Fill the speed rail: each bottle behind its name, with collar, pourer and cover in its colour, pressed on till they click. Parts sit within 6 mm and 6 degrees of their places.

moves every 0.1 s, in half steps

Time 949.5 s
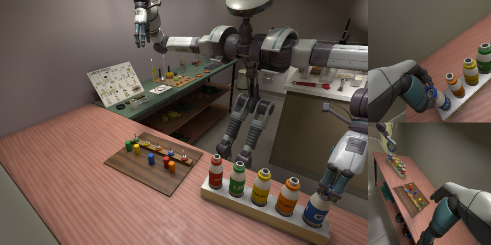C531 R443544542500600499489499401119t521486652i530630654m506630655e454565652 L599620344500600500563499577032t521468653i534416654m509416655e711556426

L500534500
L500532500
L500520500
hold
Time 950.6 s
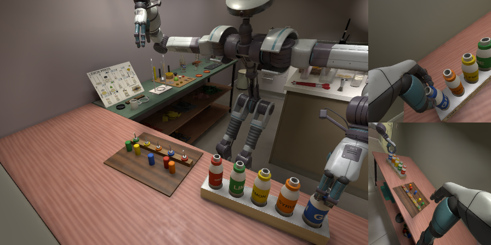C531 R443544542500600499489499401119t521486652i530630654m506630655e454565652 L599625344500600500563500577035t521470654i534414654m509414655e711557426

Li500499500m500499500
Lt500503500i500497500m500497500
Lt500507500i500493500m500494500
Lm500495500
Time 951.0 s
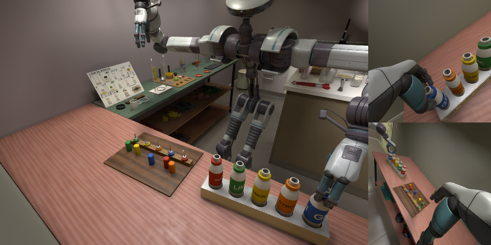C531 R443544542500600499489499401119t521486652i530630654m506630655e454565651 L599625344501600500563499577043t521474654i534410655m509410655e711557426

Lt501503500i500497500
Li500501500
hold
L500496500
L500474500
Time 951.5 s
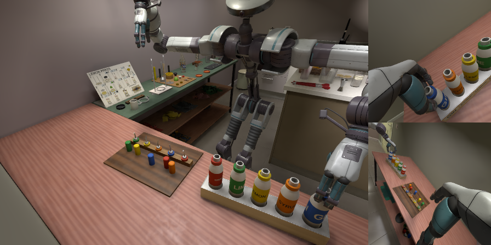C531 R443544542500600499489499401119t521486652i530630654m506630655e454565651 L599625344501600500563499577046t521475654i534409654m509408655e711557426

L498450504
L492428516
L483424534500502500500e502506501
L469444558500508500500e500508500
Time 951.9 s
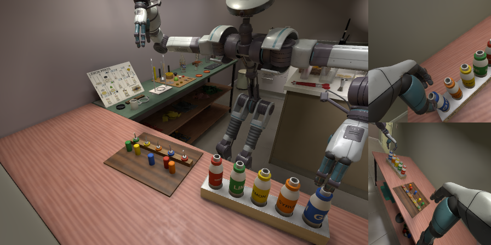C531 R443544542500600499489499401119t521486652i530630654m506630655e454565652 L596610348500600500564500577046t521475654i534409654m509408655e712556427

L453474579500512500500e498504499
L443504590501514498500e494498495
L436516591501516498500e487504487
L429520587500518500500
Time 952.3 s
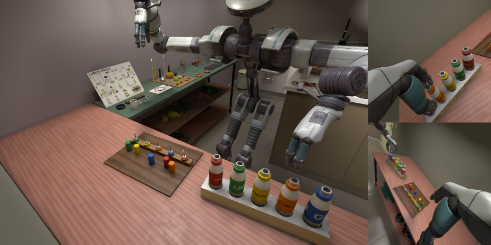C531 R443544542500600499489499401119t521486652i530630654m506630655e454565651 L584611367501600499572500569046t521475654i534409654m509408655e710557426

L424522585502516501500
L423526582502516501500
L418524578502516501500
L417524575500516500500
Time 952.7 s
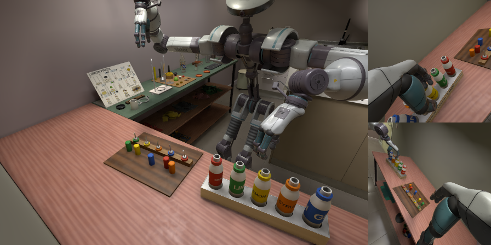C531 R443544542500600500489499401119t521486652i530630654m506630655e454565652 L566616384501600500580499560046t521475654i534409654m509408655e702560418

L415524576500516500500
L413524575502516501500
L415522571502516501500
L413522570500516500500e417528456
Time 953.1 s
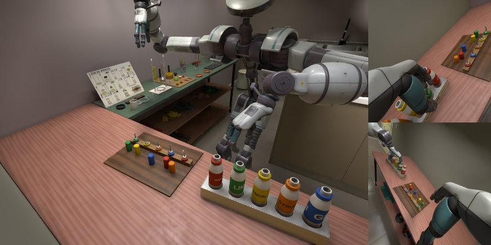C531 R443544542500600500489500401119t521486652i530630654m506630655e454565652 L548621399501600500586499550046t521475654i534409654m509408655e687566409

L413524570500516500500e413530459
L411522569500516500500e405530461
L411524569500516500500e401530466
L410522567500516500500
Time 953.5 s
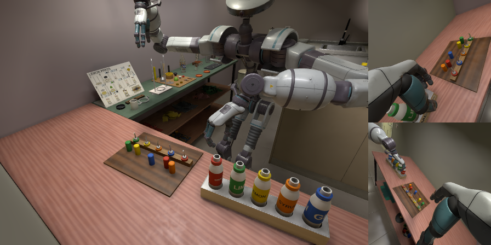C531 R443544542500600500489500401119t521486652i530630654m506630655e454565651 L528626413502600500592499540046t521475654i534409654m509408655e667572400

L409522566501516503500
L407522565501516503500
L407524561500516500500e391528485
L404524557500516500500e388524491
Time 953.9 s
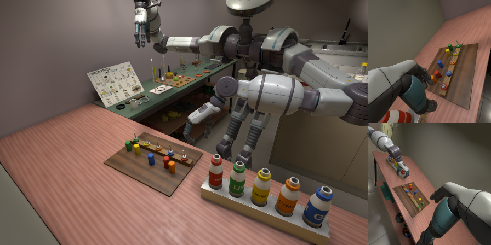C531 R443544542500600500489500401119t521486652i530630654m506630655e454565651 L508631426502600500596498529046t521475654i534409654m509408655e644580395

L401522553499516502500e389526498
L398522547499516502500e391526503
L397526540499516502500e394524509
L403538532501514503500e403526514
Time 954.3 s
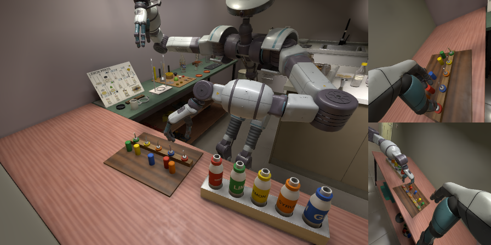C531 R443544542500600500489500401119t521486652i530630654m506630655e454565651 L486636436501600500598499517046t521475654i534409654m509408655e620585395

L416550525501510503500
L447566516
L477574506499502502500
L496566500
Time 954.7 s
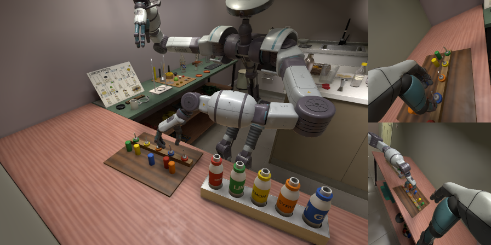C531 R442544542500600499489499401119t521486652i530630654m506630655e454565651 L476650438502600500599498514046t521475654i534409654m509408655e608592398

L501546498
L501524498
hold
hold
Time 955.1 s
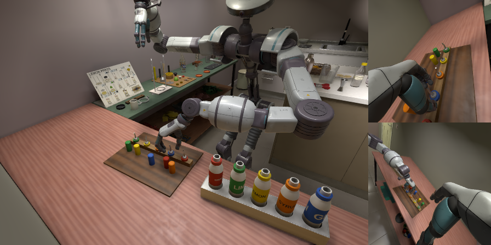C531 R443544542500600499489499401119t521486652i530630654m506630655e454565651 L476655438501600500599499514046t521475654i534409654m509408655e609596399

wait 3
L502500501
L502500501
hold
hold
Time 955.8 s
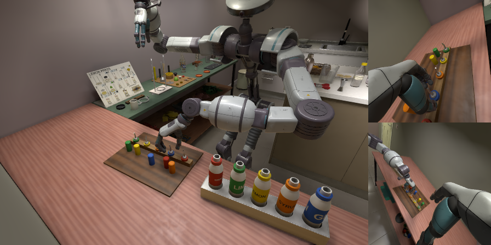C531 R443544542500600499489499401119t521486652i530630654m506630655e454565651 L477655438501600500599499514046t521475654i534409654m509408655e609596399

L502512501
L502526501e502506501
L502534501e501508503
L500528500
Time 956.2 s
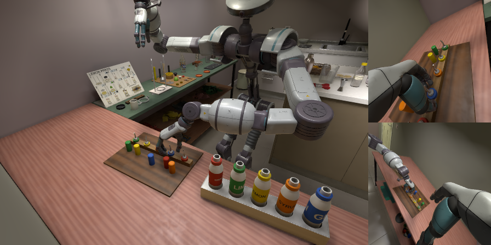C531 R443544542500600499489499401119t521486652i530630654m506630655e454565651 L477660438501600500599499514046t521475654i534409654m509408655e609597399

L500516500
hold
L500500500
hold
Lt500497500i500501500m500503500
Lt500493500i500505500m500506500
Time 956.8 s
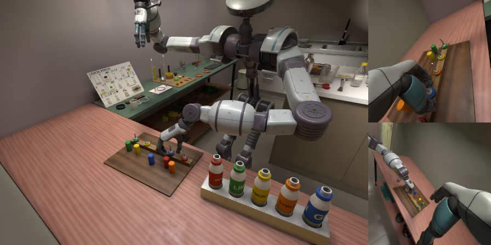C531 R443544542500600499489499401119t521486652i530630654m506630655e454565652 L477661439501600500599499514046t521475654i534409654m509408655e609598400

Lt500490500i500508500m500509500
Lt500489500i500511500m500510500
Lt500495500i500510500m500506500
Lt500500499i500502500
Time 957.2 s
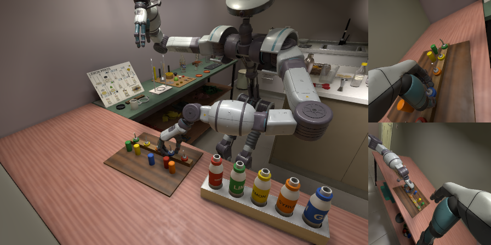C531 R443544542500600499489499401119t521486652i530630654m506630655e454565652 L477661439501600500599499514028t521466654i534419655m510418655e609598400

Lt500495498i499500499m499502498
Lt501490497i499501499m499503498
L500496500i499502499
L500476500i499504499m500504499
